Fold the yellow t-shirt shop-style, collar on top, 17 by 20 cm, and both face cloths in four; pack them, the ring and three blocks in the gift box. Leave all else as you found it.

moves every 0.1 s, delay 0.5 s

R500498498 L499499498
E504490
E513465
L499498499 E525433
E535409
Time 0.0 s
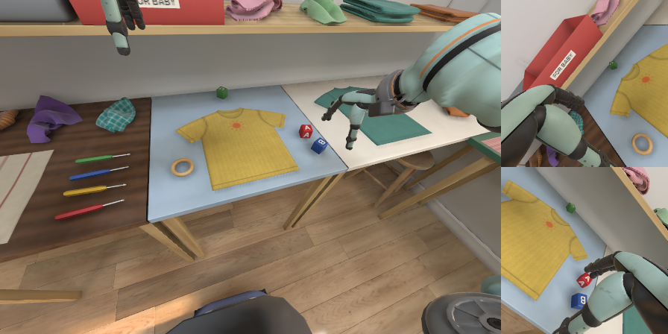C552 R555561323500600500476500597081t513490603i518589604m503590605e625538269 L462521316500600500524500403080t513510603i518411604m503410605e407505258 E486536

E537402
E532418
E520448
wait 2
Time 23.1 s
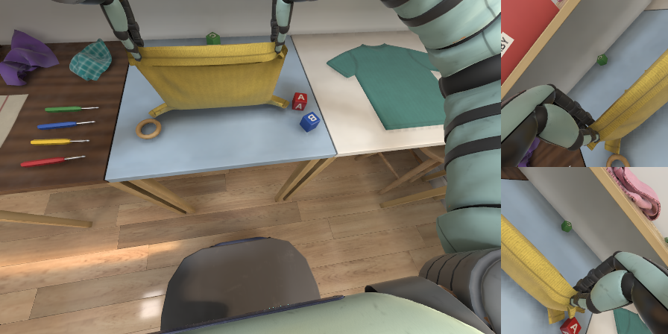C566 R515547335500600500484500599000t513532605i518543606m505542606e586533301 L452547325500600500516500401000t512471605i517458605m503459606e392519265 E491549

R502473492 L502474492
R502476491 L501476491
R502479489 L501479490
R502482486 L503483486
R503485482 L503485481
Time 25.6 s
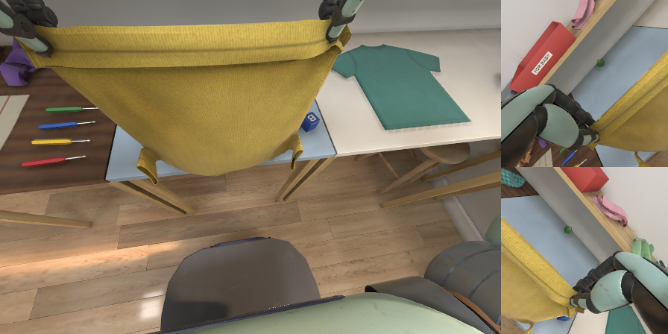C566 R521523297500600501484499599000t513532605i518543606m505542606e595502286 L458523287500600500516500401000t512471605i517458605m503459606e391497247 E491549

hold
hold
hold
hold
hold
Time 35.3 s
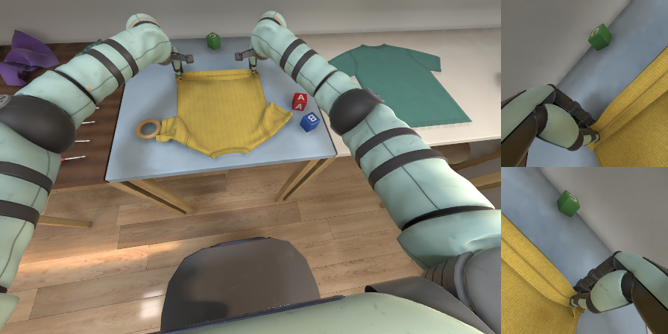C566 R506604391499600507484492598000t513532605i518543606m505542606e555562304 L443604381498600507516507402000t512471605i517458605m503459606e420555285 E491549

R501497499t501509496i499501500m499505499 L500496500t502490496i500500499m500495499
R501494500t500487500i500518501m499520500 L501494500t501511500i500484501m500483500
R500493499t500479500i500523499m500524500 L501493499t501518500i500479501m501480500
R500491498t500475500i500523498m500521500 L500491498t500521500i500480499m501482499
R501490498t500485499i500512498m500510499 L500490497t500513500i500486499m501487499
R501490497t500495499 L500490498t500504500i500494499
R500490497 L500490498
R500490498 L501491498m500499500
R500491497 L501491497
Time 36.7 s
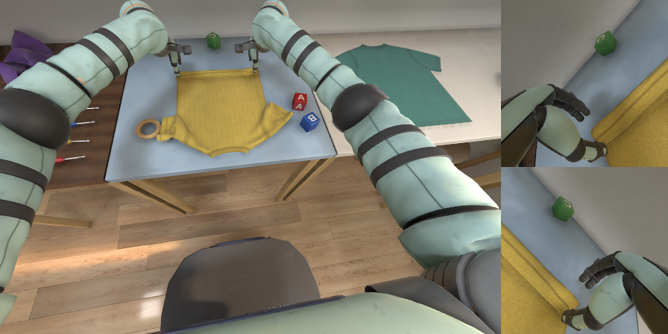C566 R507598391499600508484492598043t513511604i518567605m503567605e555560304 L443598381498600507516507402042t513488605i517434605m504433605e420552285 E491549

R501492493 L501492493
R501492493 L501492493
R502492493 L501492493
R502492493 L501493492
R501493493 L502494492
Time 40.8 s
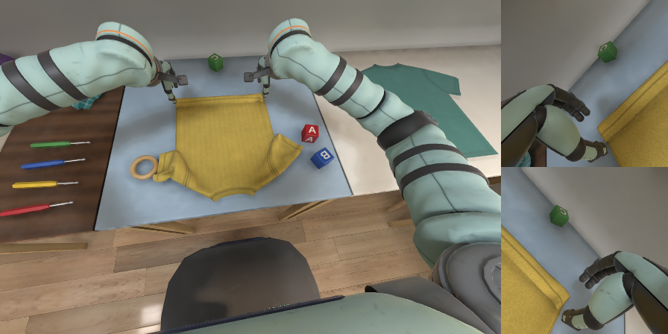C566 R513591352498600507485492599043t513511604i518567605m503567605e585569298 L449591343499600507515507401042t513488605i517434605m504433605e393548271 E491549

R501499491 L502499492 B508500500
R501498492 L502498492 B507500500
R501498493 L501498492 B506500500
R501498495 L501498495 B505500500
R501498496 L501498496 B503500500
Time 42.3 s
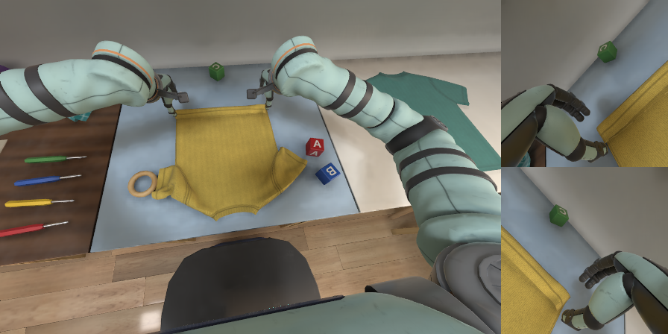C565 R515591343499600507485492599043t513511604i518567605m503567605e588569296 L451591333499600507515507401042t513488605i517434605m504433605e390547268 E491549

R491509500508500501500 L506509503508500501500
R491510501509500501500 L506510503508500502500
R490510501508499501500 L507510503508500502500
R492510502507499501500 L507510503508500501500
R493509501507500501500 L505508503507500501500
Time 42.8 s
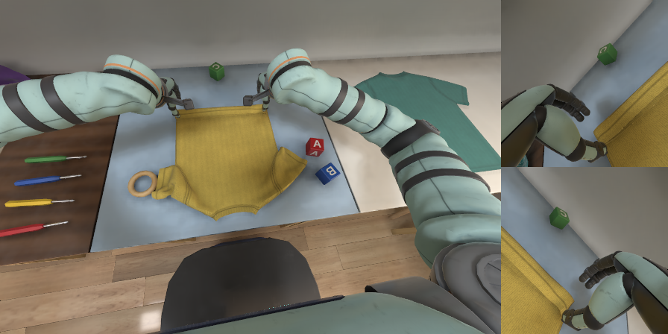C565 R512594344498599515485485598043t513511604i518567605m503567605e586574295 L453594335498599515515515402042t513488605i517434605m504433605e392551269 E491549

R494506500506500501500 L504506501506500501500
R495503500504500501500 L503504500504500500500
R498501499 L502501500502500500500
hold
hold
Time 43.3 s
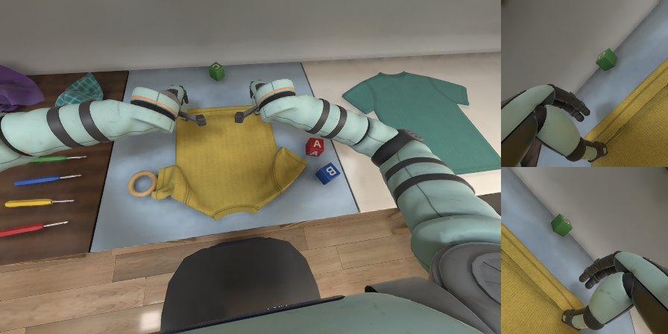C565 R507600346496596529485471594043t513511604i518567605m503567605e584579293 L456600338495596529515529406042t513488605i517434605m504433605e394559270 E491549

R500498499
hold
hold
R500498500
R499498500
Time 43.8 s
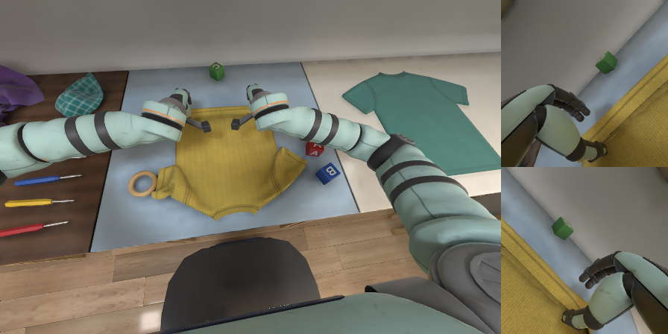C565 R505602346495594533486466593043t513511604i518567605m503567605e583581292 L457602338495594534515534407042t513488605i517434605m504433605e395561270 E491549

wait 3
R501500500 L500500499
R501502500 L500502500
R500503501 L500503502
R499503502 L500502503
R499501503 L500500504
R500499504 L499499504
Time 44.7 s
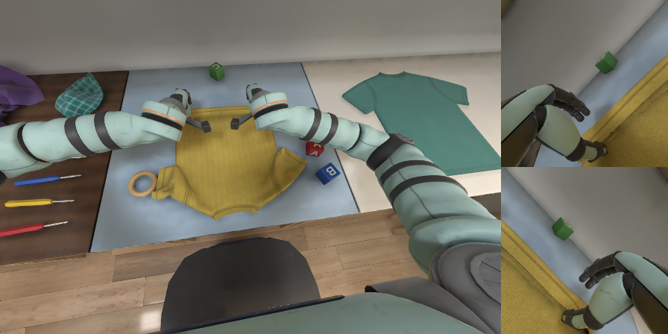C565 R505602346495594533486466593043t513511604i518567605m503567605e583581293 L457602338495594534515534407042t513488605i517434605m504433605e395561270 E491549

R500498505 L499498505
R499498505 L499498506
R499498505 L499498506
R500498506 L499498506
R499498507 L499498506
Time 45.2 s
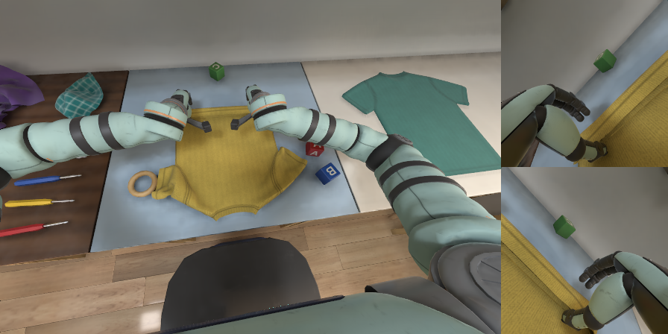C565 R505604348495594533486466593043t513511604i518567605m503567605e583581293 L457604340495594534515534407042t513488605i517434605m504433605e396561270 E491549

R499498507 L499498506e503496503
R499498507 L499499507
R499498507 L500498508
R499499508 L499498508
R499498509 L499498508
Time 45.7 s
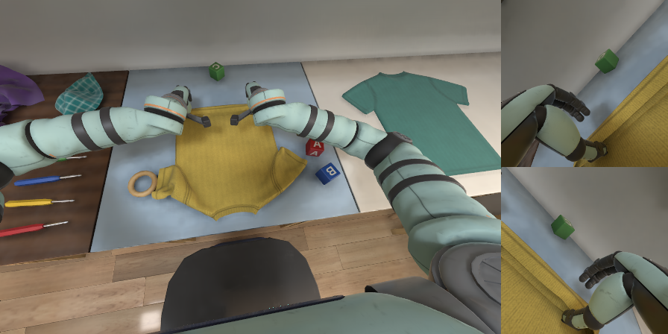C565 R504604351495594533486466593043t513511604i518567605m503567605e581580294 L456604344495594534515534407042t513488605i517434605m504433605e397561271 E491549

R498498509 L499498508
R498498509e496494505 L498498509
R499498509 L498498509
R500498509 L499498508
R499498506 L500498506
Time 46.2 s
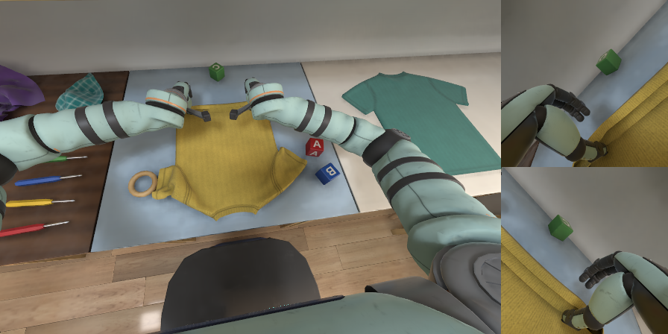C565 R504604356495594533486466593043t513511604i518567605m503567605e580579295 L455604349495594533515534407042t513488605i517434605m504433605e398560273 E491549

R499499504 L500498504
L500498502
hold
hold
hold
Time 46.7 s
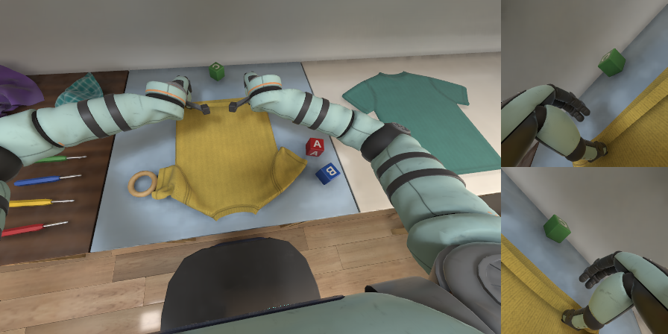C566 R503604362495594533486466593043t513511604i518567605m503567605e578576297 L455604354495594533515534407042t513488605i517434605m504433605e400560274 E491549

R500498503 L499498503
R499498507 L499498507
R498498509 L499498508
R499498509 L498498508
R499498508 L498498508
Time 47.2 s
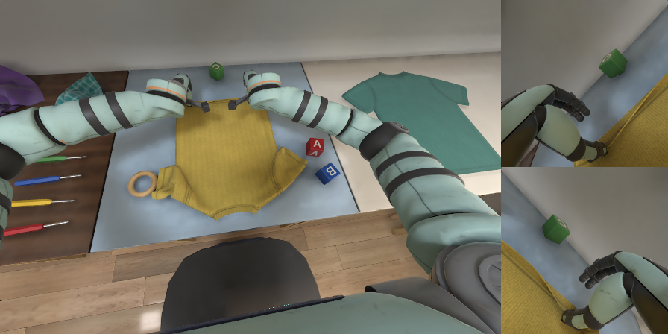C565 R503604363495594533486466593043t513511604i518567605m503567605e577576297 L455604355495594534515534407042t513488605i517434605m504433605e400560274 E491549

R499498507 L499498507
R499498504 L500498504e504497503
hold
hold
hold
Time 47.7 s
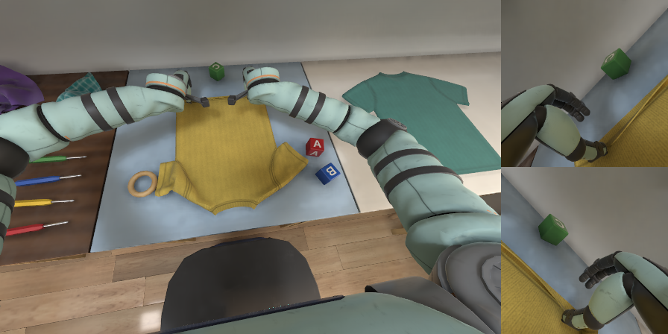C566 R502604368495594533486466593043t513511604i518567605m503567605e575575298 L454604360495594533515534407042t513488605i517434605m504433605e402559275 E491549

L500498499
R501498499t500503500i500498500m500498500 Lt500497500i500503500m500502500
R504495496500497500500m500500501 L501495498500502500500t500495500i500505500m500505500
R508491492499495500500t501512499i500493500m500497500 L503493498499504500500t500495500
R512487488497492499500t500503500i500497500m500497500 L505489497497506500500t500495500i500505500m500504500
R515485485496489499500t500508499i500495500m500496499 L506487497496508500500t500495500i500504500m500504500
R517484482496486499500t500497500i500500501m500498500e530482496 L508487497496509500500t500497499i500502500m500501500
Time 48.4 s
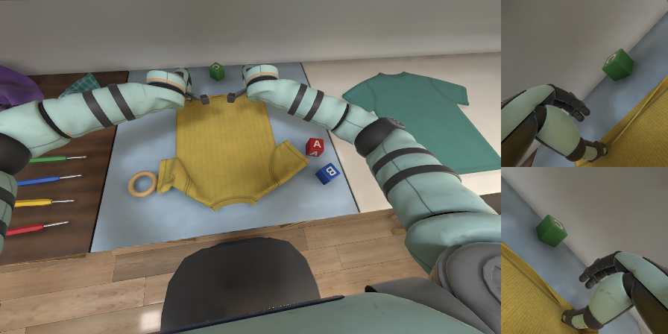C565 R501604369495594533486466593043t513511604i518567605m503567605e574574298 L453604361495594534515534407042t513488605i517434605m504433605e403558276 E491549

R518485480496485499500t500497501e531480495 L509489496495509500500t501488497i500507498m500504499
R517487479496485498500t500496501 L511492496496511500500t500499499i500501500m499500500
R516490478496485498500 L512495495496512500500t500492498i500505499m500503499
R515491477496485498500 L512496495496512501500t499504501i501498501m500501501
R515491476496485497500 L513497495497513501500t500499500i500501500m500501500
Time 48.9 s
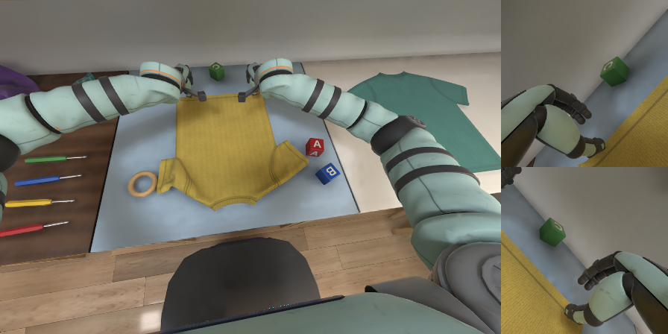C565 R507599363492595529472470591030t513520604i518561605m503563605e587569297 L456599360498595530505530405029t513481605i517441605m504439605e401554276 E491549

R515491476496485497500 L515497495497513501500t500505502i500497501m500500501
R515492476497485498500 L515497495496513501500t500503501
R514493475497485498500 L516497495496513501500
R513494474496485497500 L517498495496513501500
R513495474496485497500 L518498495497513501500e512494507
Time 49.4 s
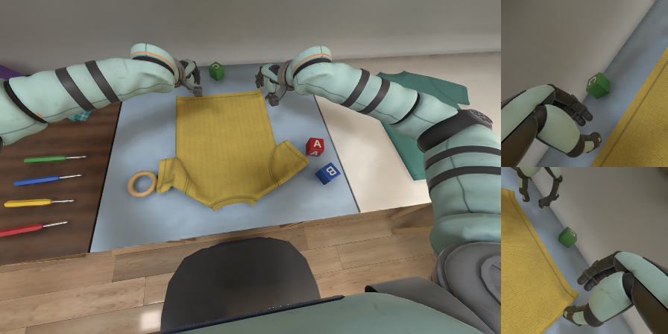C566 R515594353489597521449476582034t513516605i518562606m503563605e600561292 L462597358502597523486523404019t513475603i517445604m503442604e401550276 E491549

R512495475497485497500 L519498496497513501500
R510495475497485497500 L520498496496513501500
R509497475496485498500 L520498497496513501500
R508498475497485498500 L520498499497513501500
R507499475498485497500 L521498499498513501500
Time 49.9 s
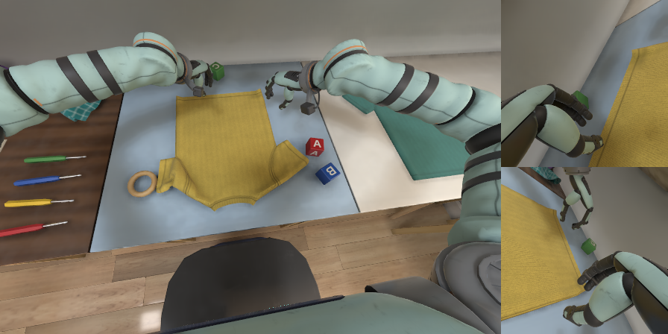C566 R523590339489599512427484566034t513516605i518562606m503563605e611552285 L470596356505599515462515409024t513479604i517442605m503442605e404548279 E491549

R506500475499484497500 L523499499499513502500
R506502476499484498500 L524500500499513502500
R506503476499485498500 L525500501499513502500
R506504476499485497500 L526500501499514501500
R505506476499485497500 L528501500499514501500
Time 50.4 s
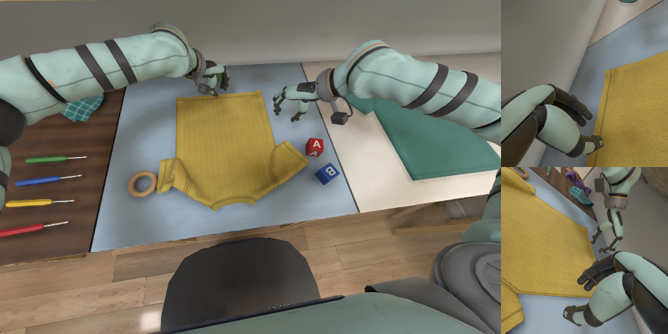C565 R529590325492600504409491541034t513516605i518562606m503563605e618546278 L482597355505600507438508422025t513479604i517442605m503442605e413547284 E491549

R504506476499485498500 L528502501499513502500
R504507477499485498500 L528501502499512502500
R503507480499487498500 L526501502499511501500
R502505484499490498500 L520500501500509501500
R501503489500493498500 L513500500500506501500
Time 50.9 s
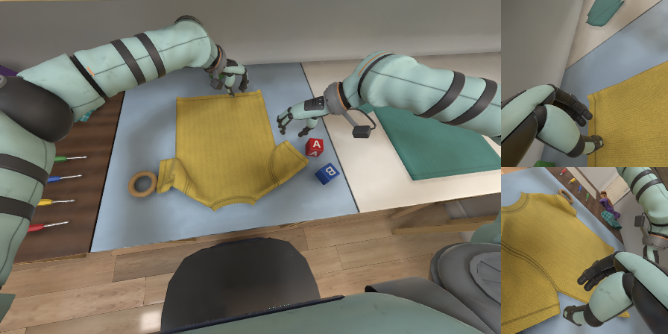C565 R532592313495600502401495516034t513516605i518562606m503563605e621545275 L495597356503600503421504438025t513479604i517442605m503442605e425549287 E491549

R499501494500496499500 L506499499
R499499497 L501498498501501500500
hold
hold
hold
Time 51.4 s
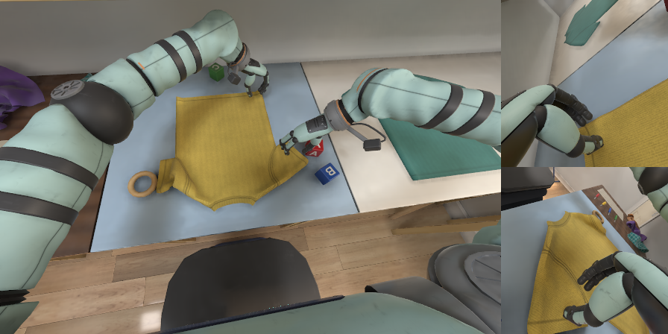C565 R535596302499600500401499490034t513516605i518562606m503563605e622546273 L510599358501600500409500458025t513479604i517442605m503442605e448552289 E491549

hold
L498498497
hold
L498498497
hold
hold
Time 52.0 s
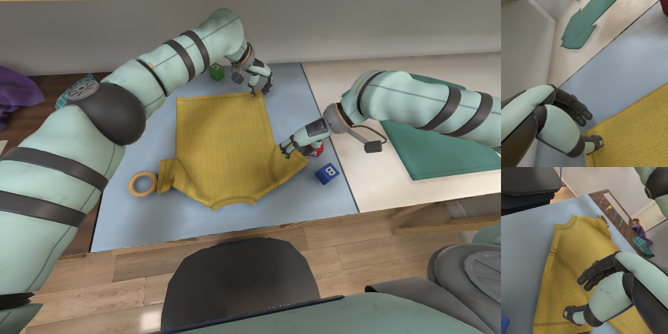C565 R535597301500600500401500488034t513516605i518562606m503563605e622546273 L511599358500600500408500460025t513479604i517442605m503442605e449552289 E491549

R499500500 L500499501
R498503502 L501500504500499500500
R497505503 L501501508
R497507504 L501504508
R498509503 L500504502
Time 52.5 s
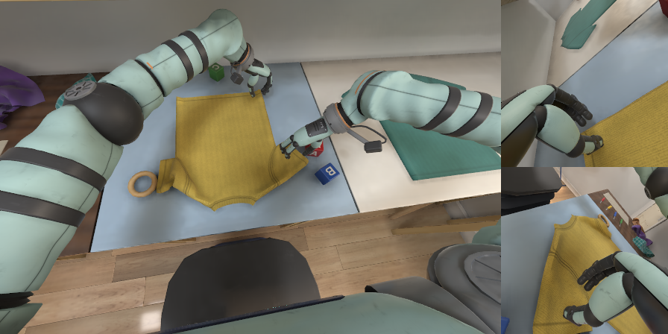C565 R535597301500600500401500488034t513516605i518562606m503563605e622546273 L511599358500600500408500460025t513479604i517442605m503442605e448552289 E491549

R499509502 L499501497
R498505501
hold
hold
hold
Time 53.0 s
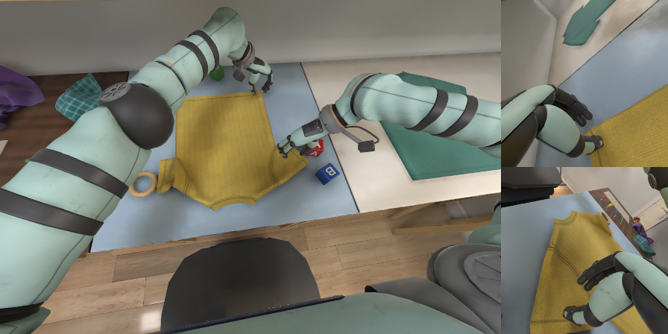C565 R534601303499600500401499488034t513516605i518562606m503563605e620550274 L512601362501600500409501459025t513479604i517442605m503442605e464550286 E491549

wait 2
R499499499 L498499496
R499500499 L498500496
L498500496
R500500499 L498500495
R500500498 L499501495
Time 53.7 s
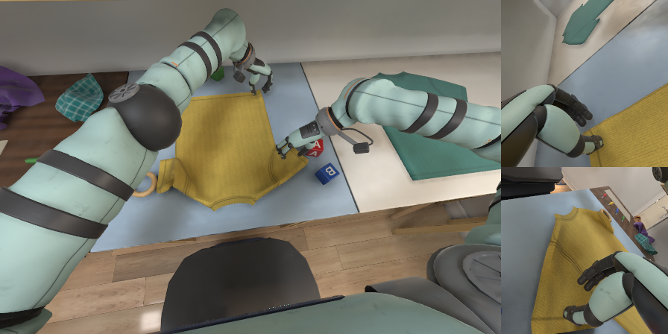C565 R534602304500600500401499488034t513516605i518562606m503563605e620551275 L512601362500600500409500459025t513479604i517442605m503442605e465549286 E491549

R499500498 L498501495
R499500499 L498500495
L498499496500499500500
R499500499 L498499496
L498499495500500500500
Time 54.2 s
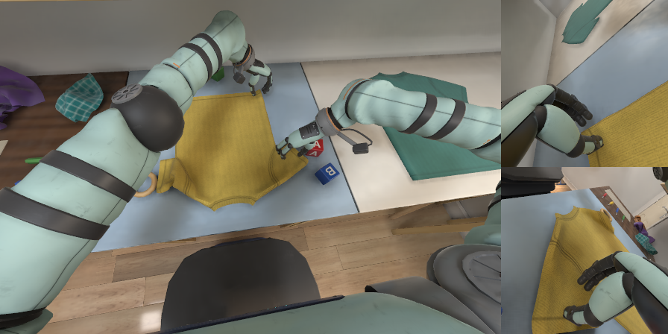C565 R534603304499600500401499488034t513516605i518562606m503563605e620551275 L512603362500600500409500459025t513479604i517442605m503442605e466550286 E491549

R500499499 L499499495
R500499499
R499500499 L498498496
hold
L498498496
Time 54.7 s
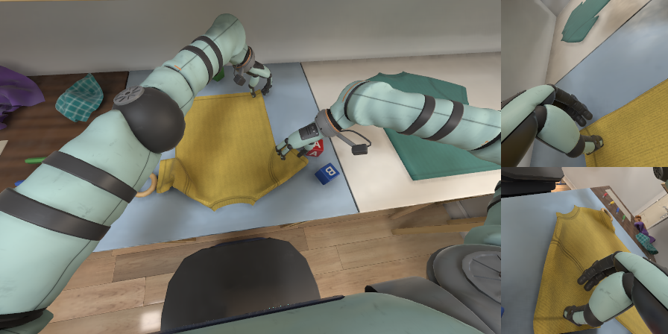C565 R534604303499600500401499488034t513516605i518562606m503563605e620552275 L512604362500600500409500458025t513479604i517442605m503442605e466550286 E491549

hold
R500498499
Le493503502
R499499499500501499500 L498498496502500500500
R499499499 L498499497503500500500
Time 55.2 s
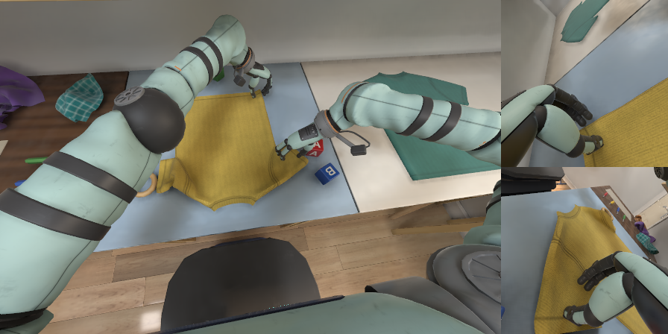C565 R534604304500600500401500488034t513516605i518562606m503563605e620552275 L512604362500600500409500459025t513479604i517442605m503442605e466550286 E491549

R499499499 L498500498504500500500
R500500498 L499500497505500501500
R500501499 L499500496506500501500
L499500497506500500500
R499500499 L499501498505500500500
R500500499 L499500498504500500500
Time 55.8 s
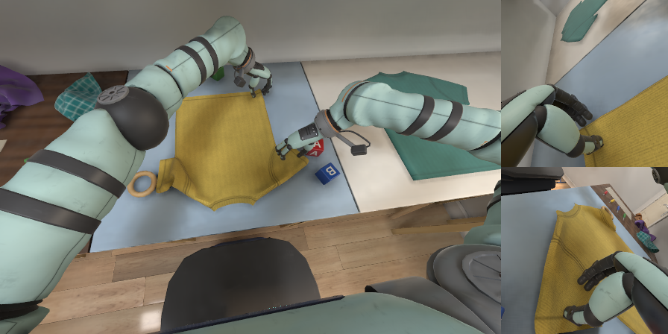C566 R534604303500600500401500489034t513516605i518562606m503563605e620552274 L512604362499600504409501459025t513479604i517442605m503442605e458552288 E491549

R500500499 L499499498503500500500
L499499498502500500500
hold
hold
hold
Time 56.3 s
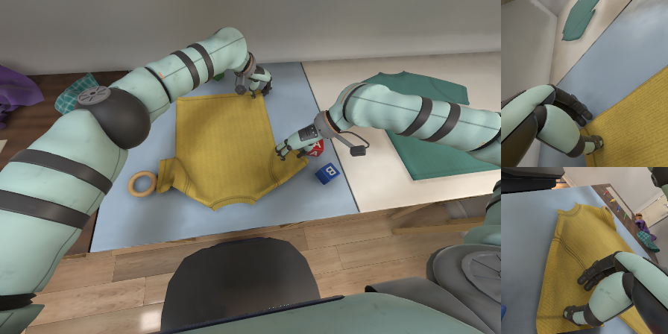C566 R534605303500600500401500489034t513516605i518562606m503563605e620552275 L512605362498599513409504459025t513479604i517442605m503442605e451554289 E491549

hold
R499500498 L499499498
L499500498
hold
R500499499 L498499498
hold
R499500499 L499499498
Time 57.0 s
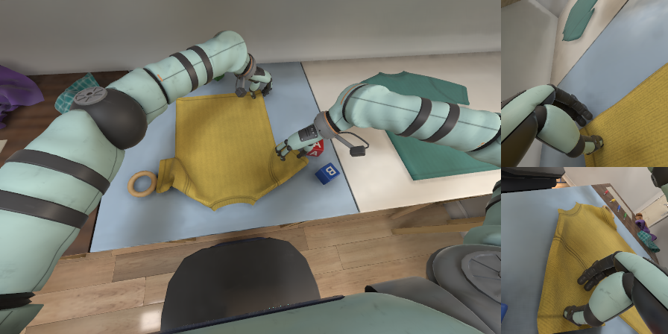C566 R534606303500600500401500489034t513516605i518562606m503563605e620552274 L512606362498599515409504459025t513479604i517442605m503442605e449554289 E491549

L499500498t500501500
hold
hold
R499500500
Ri500501499
R500500499 L499500498
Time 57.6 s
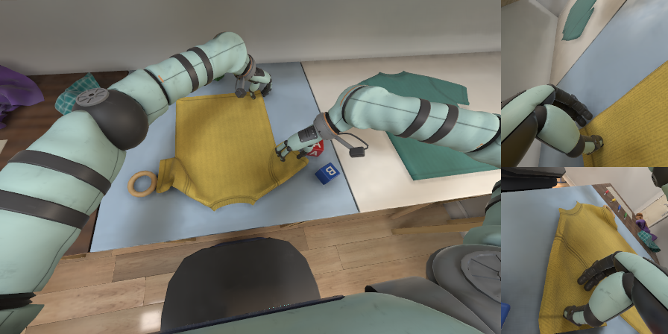C565 R534606303500600500401500489034t513516605i518562606m503563605e620553275 L512606363498599515409504459025t513479604i517442605m503442605e449554289 E491549

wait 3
Lt500502501
R499501499i500500501
Rm500500501
hold
Lt501502500
hold
hold
Rt500505500i500495500m500495500 Lt501496500i500505500m500505500
hold
R500500499t500505500i500494500m500495500 Li500506500m500505500
Rt500505500i500494500m500495500 Lt500496500i500506500m500506500
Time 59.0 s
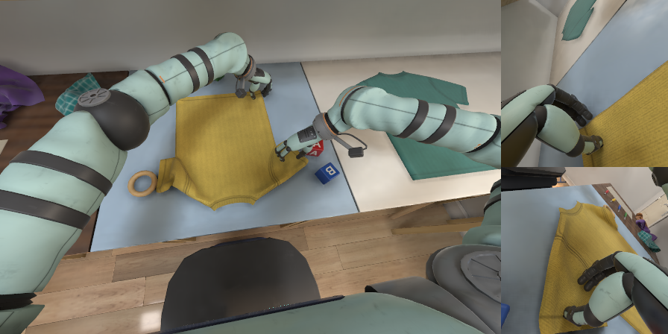C565 R534607304500600500401500489034t513516605i518562605m503562605e620553275 L512607363498599515409504459025t512479604i517442605m503442605e450555289 E491549

R500501500t500505500i500494500m500495500 Lt500496500i500506500m500505500
Rt500505500i500494500m500495500 Lt500496500i500506500m500506500
Rt500505500i500494500m500495500 Lt501496500i500506500m500506500
R500500499t500505500i500494500m500495500 Lt501495500i500506500m500506500
Rt500505500i500494500m500495500 Lt501495500i500507499m500506499
R500501499t500506500i500493500m500495500 Lt501495500i500507498m500506499
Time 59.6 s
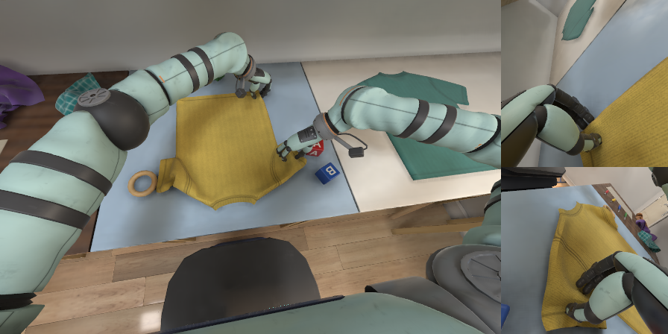C565 R534607304500600500401500489021t513522605i518555606m503555605e620553275 L512607363498599515409504459012t512475604i517450606m503450606e450555289 E491549

Rt500506500i500493500m500495500 Lt500495500i500506498m500506500
Rt500506500i500493499m500495500 Lt501497499i500502499m500502499
Rt500506500i500493498m500495500 Lt502486495i499509496m501504497
Rt500507499m500494499 Lt503476490i498516493m501508495
Rt500503499i500497499m500494500 Lt504469485i497521489m501511494
